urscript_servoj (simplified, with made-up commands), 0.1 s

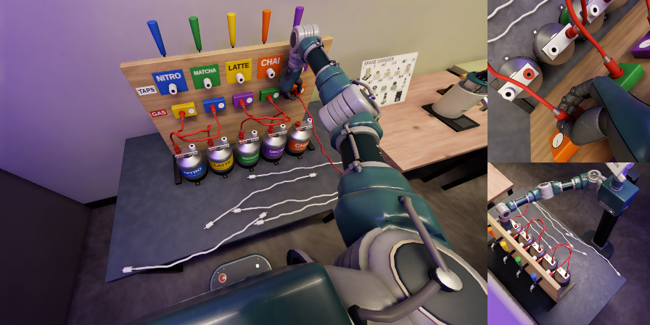R joints 79 34 -53 36 57 -91 -103, 684 -428 292, 21 -63 -75, -3 76 -65, 11, tips 19 35 124, 28 61 126, 11 62 125, -10 43 56, -22 42 51. Torso joints 730. Base. Head -16 56. Camera 117 -23 719, 54 -15 -83, -28 -96 0
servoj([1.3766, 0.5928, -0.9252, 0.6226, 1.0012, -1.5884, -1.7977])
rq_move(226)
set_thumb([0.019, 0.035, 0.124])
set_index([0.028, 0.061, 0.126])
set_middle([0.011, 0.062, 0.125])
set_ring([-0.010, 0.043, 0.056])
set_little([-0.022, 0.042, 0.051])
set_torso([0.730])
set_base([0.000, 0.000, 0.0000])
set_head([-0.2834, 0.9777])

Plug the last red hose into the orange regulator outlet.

servoj([1.3912, 0.5728, -0.9273, 0.5780, 0.9948, -1.5653, -1.8187])
rq_move(255)
set_thumb([0.020, 0.072, 0.104])
set_index([0.021, 0.040, 0.116])
set_middle([0.005, 0.041, 0.115])
set_little([-0.021, 0.041, 0.051])
set_base([0.000, 0.000, 0.0009])
